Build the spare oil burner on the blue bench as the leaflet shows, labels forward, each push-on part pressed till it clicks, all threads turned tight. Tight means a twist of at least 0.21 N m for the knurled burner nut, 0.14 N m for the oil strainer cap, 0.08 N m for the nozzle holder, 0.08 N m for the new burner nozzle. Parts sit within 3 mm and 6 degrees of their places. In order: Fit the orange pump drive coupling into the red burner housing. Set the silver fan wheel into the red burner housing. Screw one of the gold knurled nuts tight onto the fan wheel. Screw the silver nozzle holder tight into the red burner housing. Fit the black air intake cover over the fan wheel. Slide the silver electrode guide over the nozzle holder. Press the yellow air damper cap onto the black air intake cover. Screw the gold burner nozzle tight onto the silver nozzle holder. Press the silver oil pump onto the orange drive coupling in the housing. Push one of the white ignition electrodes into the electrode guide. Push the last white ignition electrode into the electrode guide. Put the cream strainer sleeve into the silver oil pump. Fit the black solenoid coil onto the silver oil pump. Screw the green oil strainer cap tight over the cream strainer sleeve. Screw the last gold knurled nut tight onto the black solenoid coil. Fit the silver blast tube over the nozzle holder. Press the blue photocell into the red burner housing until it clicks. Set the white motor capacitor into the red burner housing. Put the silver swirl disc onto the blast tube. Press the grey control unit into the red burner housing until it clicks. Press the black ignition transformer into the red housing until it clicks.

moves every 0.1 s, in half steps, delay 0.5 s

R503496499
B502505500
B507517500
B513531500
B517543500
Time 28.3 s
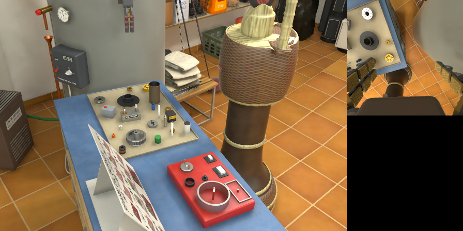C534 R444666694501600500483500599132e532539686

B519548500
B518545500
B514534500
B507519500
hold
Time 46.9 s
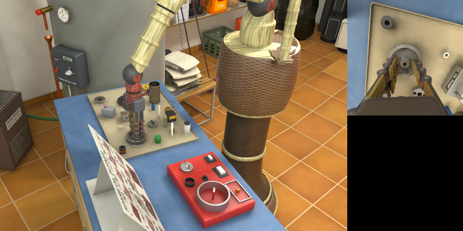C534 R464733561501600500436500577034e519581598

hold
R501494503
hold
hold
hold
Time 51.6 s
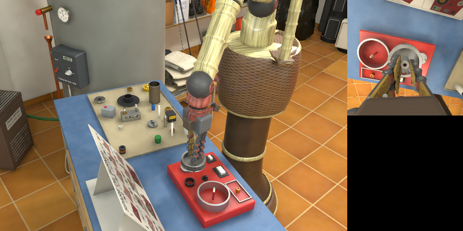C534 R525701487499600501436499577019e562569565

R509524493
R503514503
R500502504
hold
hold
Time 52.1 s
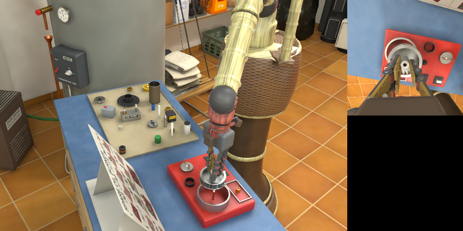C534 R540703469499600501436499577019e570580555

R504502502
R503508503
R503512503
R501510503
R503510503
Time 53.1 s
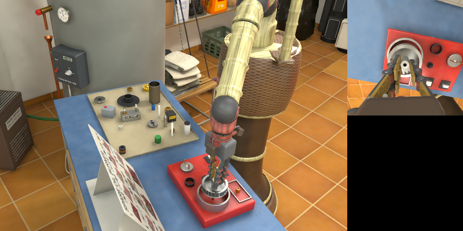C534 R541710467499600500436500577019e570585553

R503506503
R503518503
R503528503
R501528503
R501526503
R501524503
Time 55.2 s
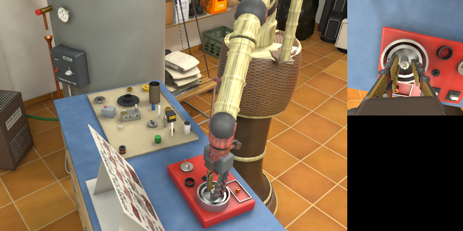C534 R541724467499600500436499577029e569595551

R500442504
R500442515
R492446538500502500500
R485454565500504500500
R478468593500506500500
R475476605500508500511
R473484610501508498500
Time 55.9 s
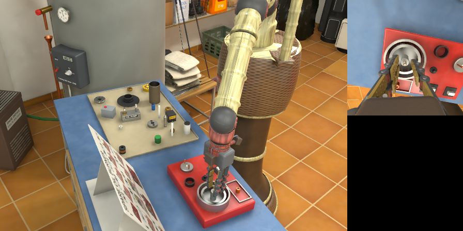C534 R541718467499600500436500577029e569590552

R473490608501508498500
R473496608502508501500
R473498608502510501500
R473498608502510501500
R473498610503508499500
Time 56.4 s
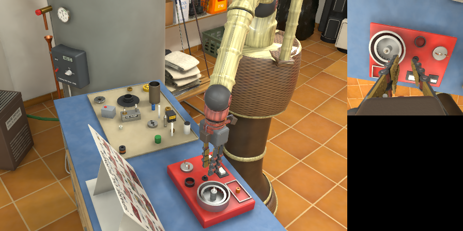C534 R536709484499600499439500579029e567572562

R474500611502508501500
R474502611502508501500
R474504611502508501500
R473504608500510500500
R473506608502510501500
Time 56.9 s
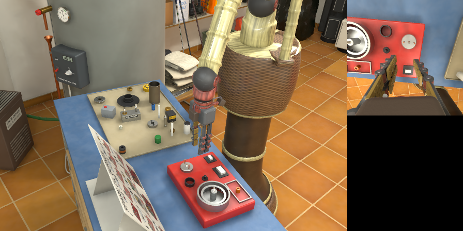C534 R528708511500600499445501584040e561559575

R471506607502508501500
R473508610502508501500
R473508610502510501500
R475510609502508501500
R473510608502508501500
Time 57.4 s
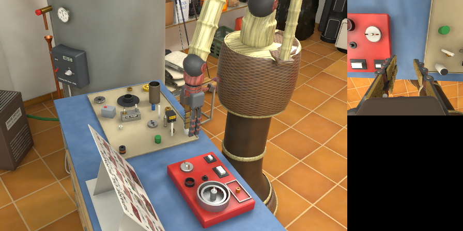C534 R521709539500600499452501588040e555552588

R473512608502508501500
R471512607502510501500
R473514608502510501500
R475516609502508501500
R473518608502508501500
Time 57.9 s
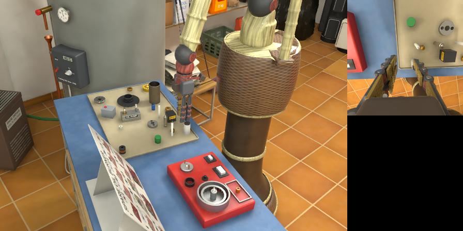C534 R513712566500600499459501591040e548549600

R472520606502508501500
R475526605502508501500
R475532598502508501500
R482540577
R486546553
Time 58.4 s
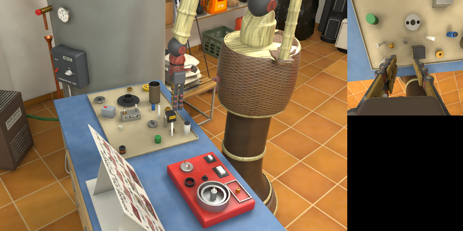C534 R506716594500600499466501594040e539549614

R495546526502502501500
R499536508
R502520501
hold
hold
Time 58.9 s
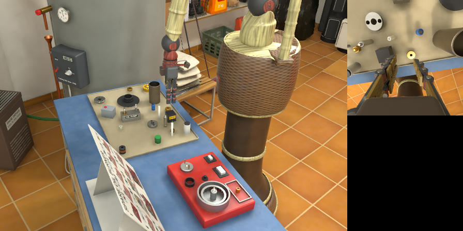C534 R499724618500600499472501596040e529555628

hold
R498514504
R497532503499498502500
R499538502
R500528500
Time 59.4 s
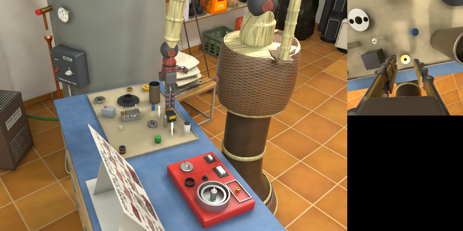C534 R499733621500600500473500596040e524562629

R502512501
hold
hold
R501496503500500500476
hold
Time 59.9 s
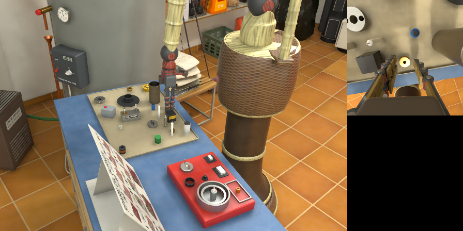C534 R498738621500600500472500596040e521567628

hold
hold
hold
hold
hold
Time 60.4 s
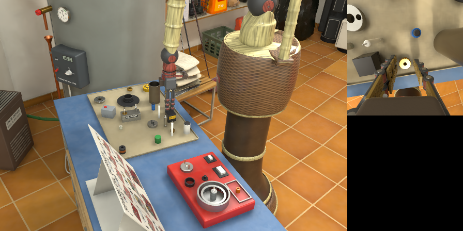C534 R498740621499600500472500596040e521568628

hold
hold
hold
hold
hold
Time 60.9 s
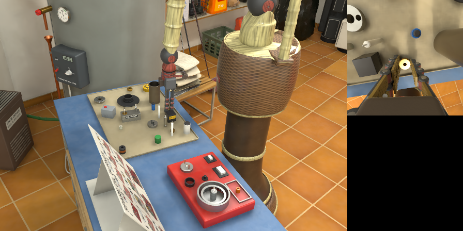C534 R498740621500600500472500596026e521568628

R501474503
R502450501
R504428491500496500500
R511424479500488500500
R518430449500468500500
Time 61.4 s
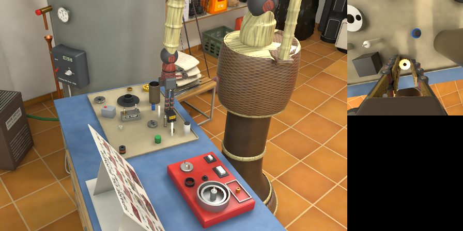C534 R498740621500600500472500596025e521568628

R523440421499448497500
R527452401501432498500
R530462395499422497500
R532470394498418499500
R532472394498418499500
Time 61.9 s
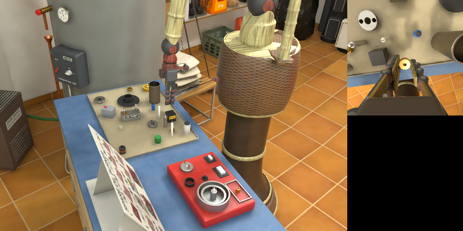C534 R499726618499600500466499594025e527558628

R532474394498420499500
R531476392499420497500
R531480392498418499500
R532482390498418499500
R532484390498418499500
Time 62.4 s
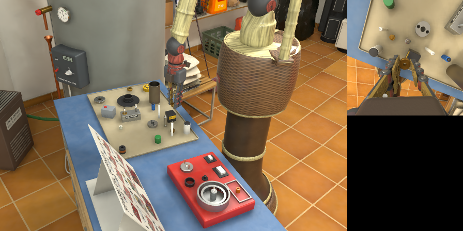C534 R506716592499600500417499556025e539550615

R530484389498418499500
R533486392498418499500
R531484392498418499500
R533486392498420499500
R531488392498420499500
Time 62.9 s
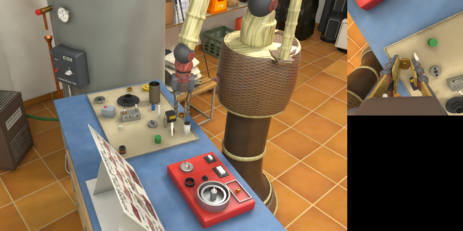C534 R514711564500600501401500488025e548549601

R531488392498420499500
R532490390498418499500
R533490392498418499500
R533490392498420499500
R531490392498420499500
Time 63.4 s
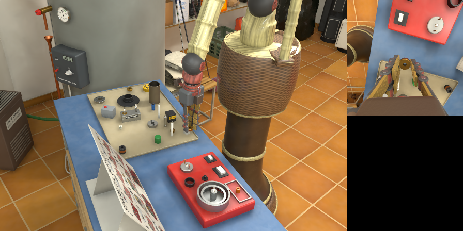C534 R522708536500600501433501426025e556552587

R531492392498420499500
R531496392497420501500
R533498392497420501500
R532500394498424499500
R530502400498432499500
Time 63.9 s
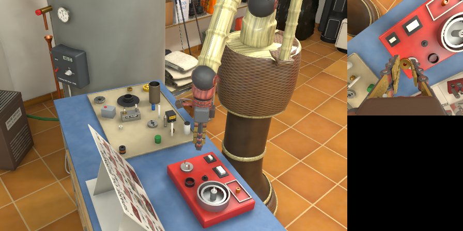C534 R530707507500600501499501400025e562560574

R525510415496450498500
R520518437496470500500
R512524466497486501500
R505524489
R501516503
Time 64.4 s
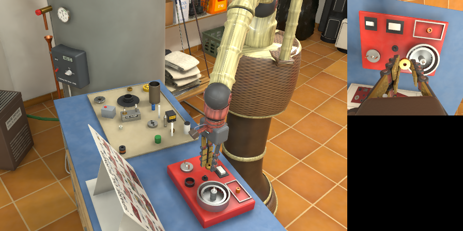C534 R538707479500600502563501422025e567574560

R500504504498500499500
hold
hold
R504502502
R504508502
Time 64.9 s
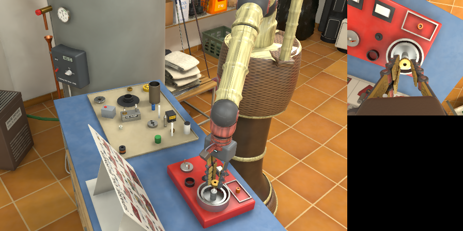C534 R541713467500600501577501437025e570587553

R503512503
R501512503500500500500
R501512503
R501510503
R501504503
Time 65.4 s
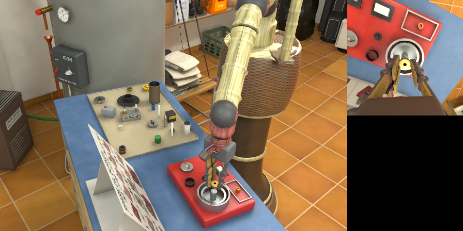C534 R541714467500600501577500437025e569588553

R503498503
hold
hold
R503498503500544500500
R501498503500590500500
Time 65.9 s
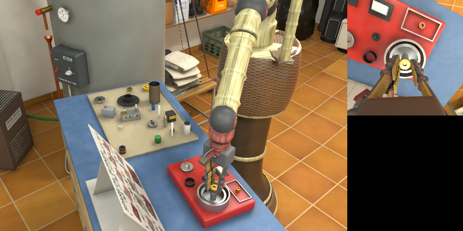C534 R541718467501600501577500437025e569592552

R501498503500614500500
R501498503500616500500
R501498503500618500500
R501498503498616499500
R501498503498616499500
R500498504499616497500
